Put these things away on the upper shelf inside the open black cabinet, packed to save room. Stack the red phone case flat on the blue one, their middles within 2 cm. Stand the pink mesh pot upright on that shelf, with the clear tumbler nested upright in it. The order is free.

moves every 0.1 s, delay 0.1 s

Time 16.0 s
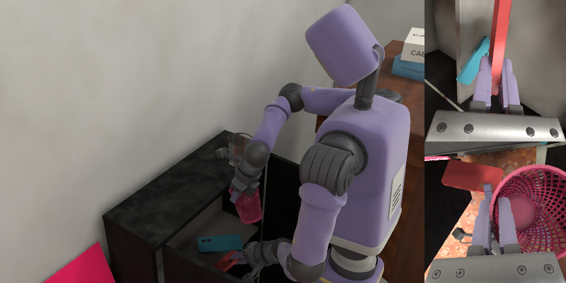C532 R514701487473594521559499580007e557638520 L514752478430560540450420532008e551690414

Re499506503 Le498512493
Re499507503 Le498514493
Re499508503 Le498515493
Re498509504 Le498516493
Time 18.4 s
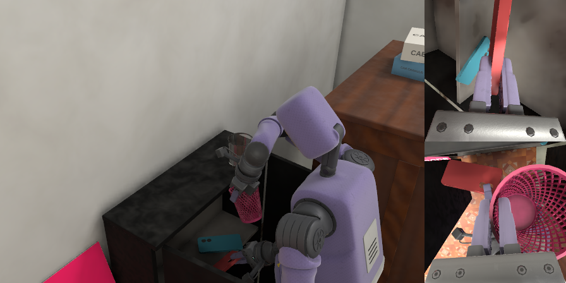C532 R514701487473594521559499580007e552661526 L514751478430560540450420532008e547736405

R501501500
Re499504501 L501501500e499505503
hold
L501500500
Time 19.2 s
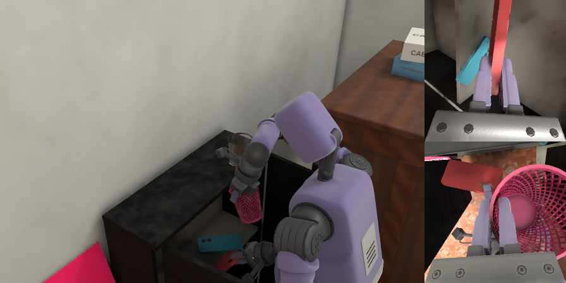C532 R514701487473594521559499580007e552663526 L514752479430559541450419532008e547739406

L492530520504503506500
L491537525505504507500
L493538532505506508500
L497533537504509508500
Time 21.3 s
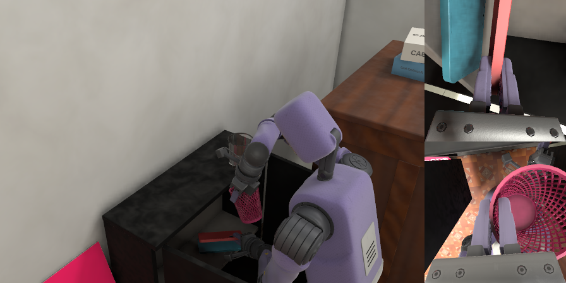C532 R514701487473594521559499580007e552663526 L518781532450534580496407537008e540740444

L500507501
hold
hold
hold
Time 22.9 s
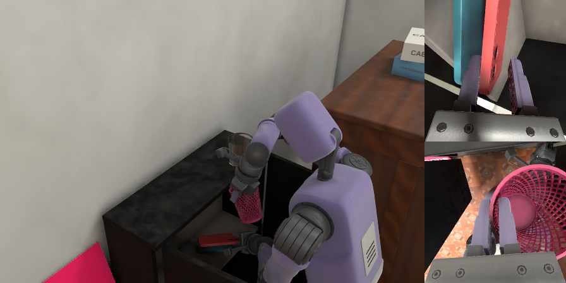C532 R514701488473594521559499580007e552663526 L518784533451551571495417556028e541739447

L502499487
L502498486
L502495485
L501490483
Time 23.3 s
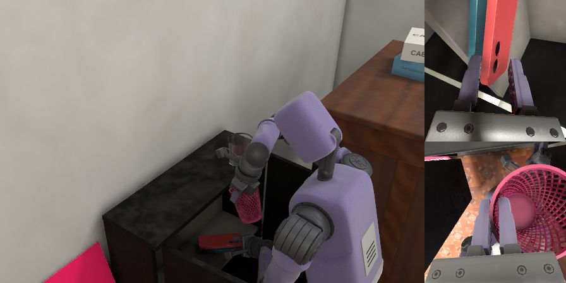C532 R514701487473594521559499580007e552663526 L519784527451552570495418557028e540741442

L497485476500497499505
L490482465500491498500
L485481457500487497510
L482481452500485496500e496499466
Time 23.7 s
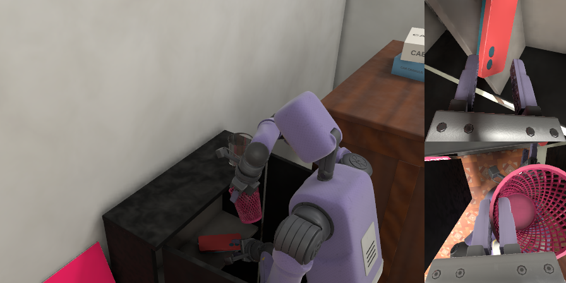C532 R514701487473594521559499580007e552663526 L516777515447554566488419557038e539742430

L481482451500483496505
L481481450499483496500
L481481450499483496505
L481482451500483496500
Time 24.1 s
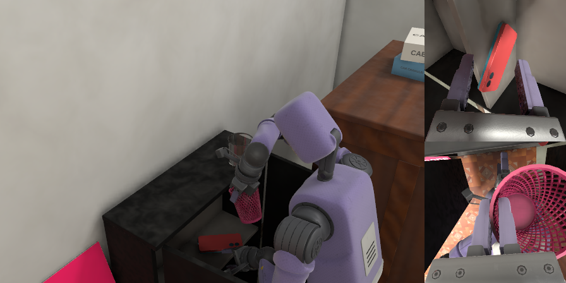C532 R514701487473594521559499580007e552663526 L508769493437559551469421552048e539741414

L483484457500485497500
L488488468499489498500
L493492480499493499500
L496496491500496500500
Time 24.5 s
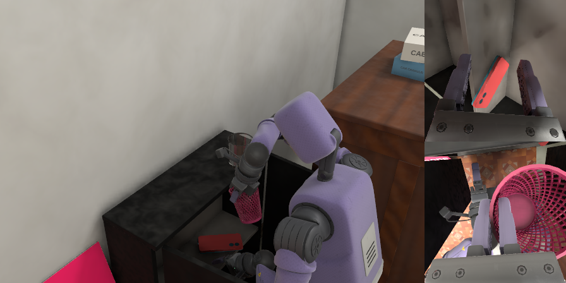C532 R514701487473594521559499580007e552663526 L502763477432562539456423546048e539738403

L499499498500498500503
hold
hold
hold
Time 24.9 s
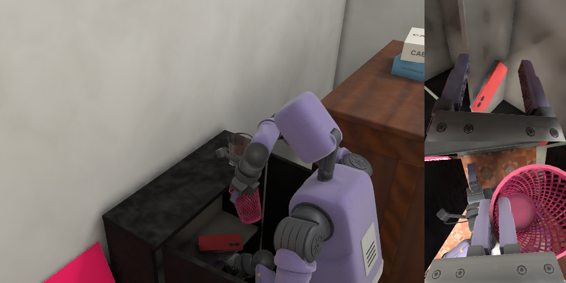C532 R514701487473594521559499580007e552663526 L501762475431562537455423545051e539737402

hold
hold
hold
L502500500
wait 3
R501500500 L501500500
Re500500501 Le497496501
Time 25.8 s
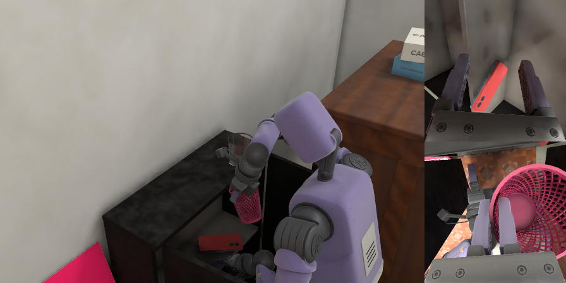C532 R514701487473594521559499580007e552663526 L501763475431562537455423545051e539737402

R502500500e501498501 Le498492501
R502500500e501496501 L501500500e500488501
Re502494501 Le502486501
Re502492501 Le502484502
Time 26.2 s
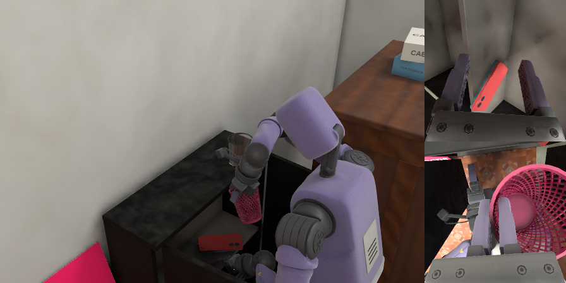C532 R514702487473594521559499580007e552662526 L501763476431562537455423545051e539734402

Re502492500 Le502483502
Re502492500 Le503483503
Re502492500 Le503483503
Re502492500 L501499499e502485504
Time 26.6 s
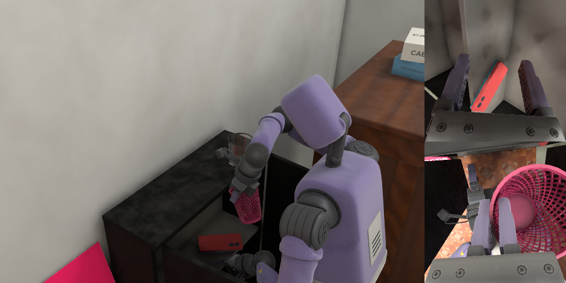C532 R514702487473594521559499580007e553658526 L501763476431562537455423545051e540727403

Re502493500 Le501487504
R501498500e501495500 L501498500e500490504
Re501497500 Le500494503
hold
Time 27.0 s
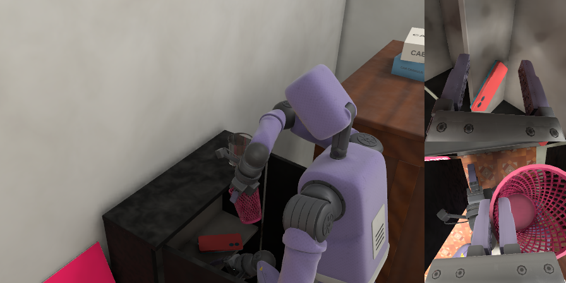C532 R514702487473594521559499580007e554654526 L501763475431562537455423545051e541720404

hold
R503504499501496500500
R504510498502491500500
R505515497503487500500
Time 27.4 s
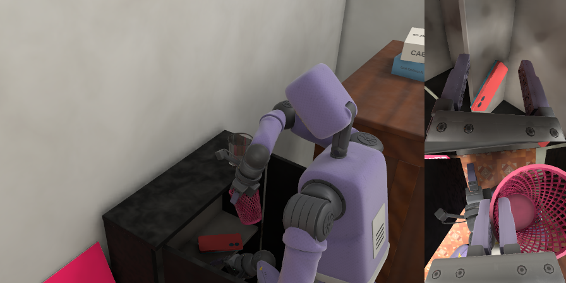C532 R514703487472594521556498583007e554654526 L501763475431562537455423545051e542720404

R506519496504484499500
R506521496504482499500
R506522496504482499500
R506522496504482499500
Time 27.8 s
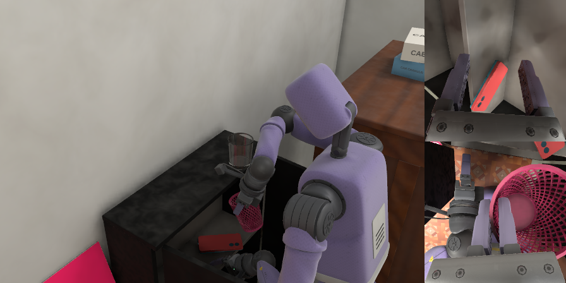C532 R516712485468593519534492594007e553658526 L501763475431562537455423545051e542720404

R506521496504482499500
R506521496504482500500
R507522495503482500500
R506522496504482499500
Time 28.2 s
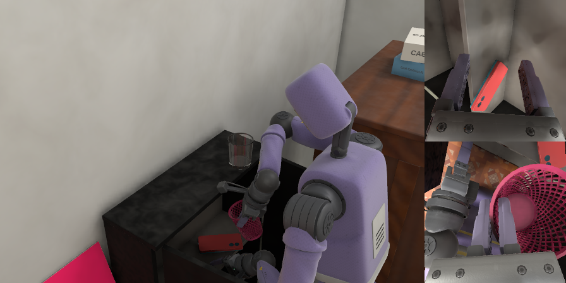C532 R518722483464592516506486599007e553663526 L501763475431562537455423545051e542720404

R505523497504483499500
R502529501504484501500
R498536506505487504500
R491539515504496507500
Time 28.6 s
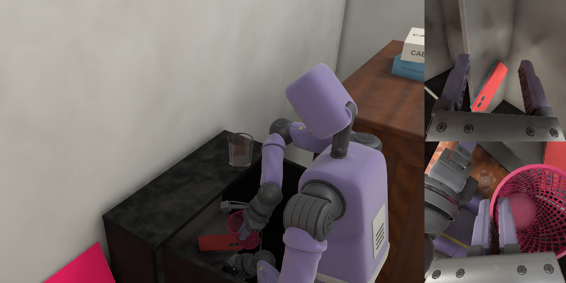C532 R519735483460591512482479596007e553668526 L501763475431562537455423545051e542720404

R484538522502505510500
R481533525501512511500
R480528526500514511500
R477527525498513512500
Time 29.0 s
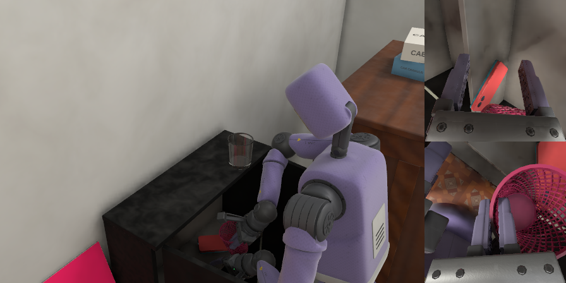C532 R512751492450584519493474596007e555680526 L501763475431562537455423545051e542720404

R473528522497511513500
R468524513495503511500
R465520503493494510500
R467515496493489508500
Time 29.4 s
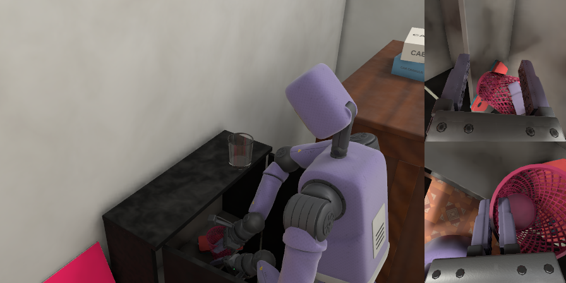C532 R499764500438576519504480598007e558691523 L501763475431562537455423545051e542720404

R471511492493486506500
R476508493494488505500
R483507495495491504500
R491508497497495502500
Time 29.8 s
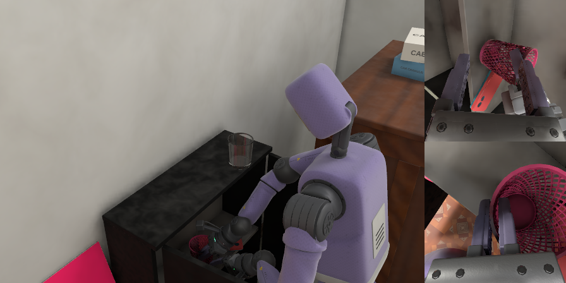C532 R487770497430572500487488598007e557696516 L501763475431562537455423545051e542720404

R498508499499499501519
hold
R501500501
R501499501
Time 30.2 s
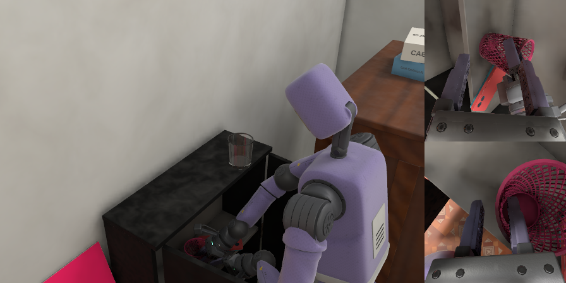C532 R485773496429571497484489598026e557700511 L501763475431562537455423545051e542720404

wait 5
R502498500
hold
hold
hold
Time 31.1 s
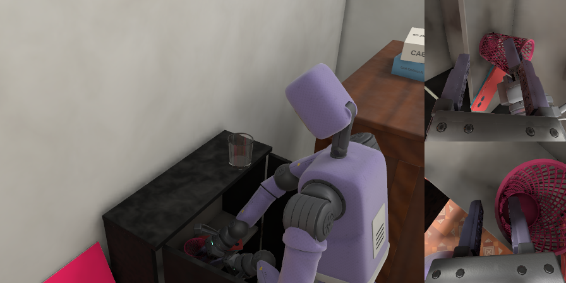C532 R485772496429571497485489598026e557700511 L501763475431562537455423545051e542720404

R505489501500503500500
R510479501500507500500
R517473502502510499500
R523470502505512498500
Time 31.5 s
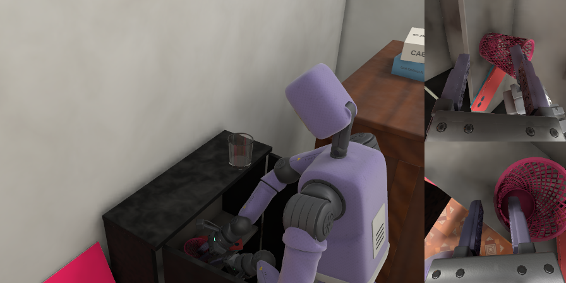C532 R488767497430571502492489599026e557697516 L501763475431562537455423545051e542720404

R529472503508512497500
R533475503511513496500
R535475504512513495500
R534476504512513495500e495489501
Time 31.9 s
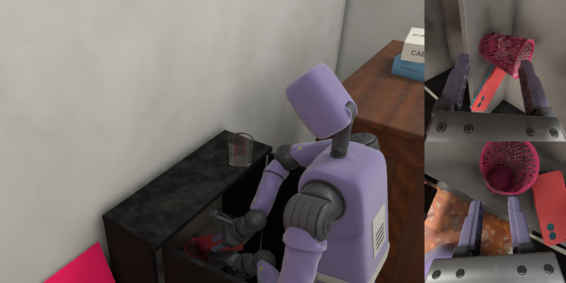C532 R501755498436573524509476597026e558690524 L501763475431562537455423545051e542720404

R528481503509511496500
R520486502507508497500
R511492501
hold
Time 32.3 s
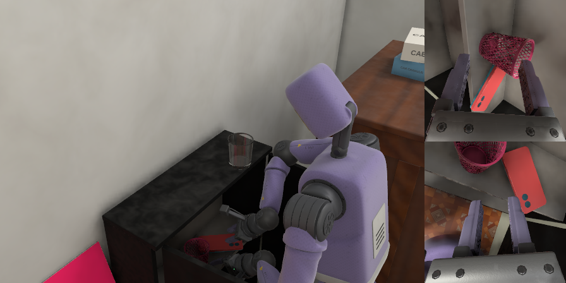C532 R511747499444572541521464591026e557686524 L501763475431562537455423545051e542720404

hold
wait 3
R500500500
R500501500
hold
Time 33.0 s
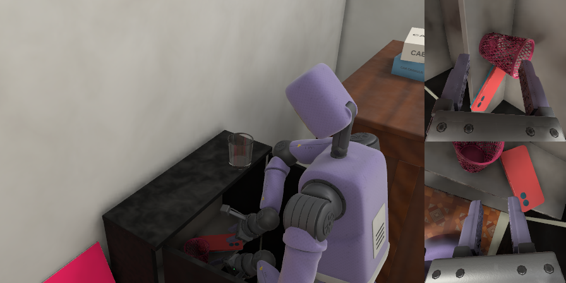C532 R511747499444572542521463591026e557686524 L501763475431562537455423545051e542720404

hold
hold
R499495495501496501500
R498490490501491502500
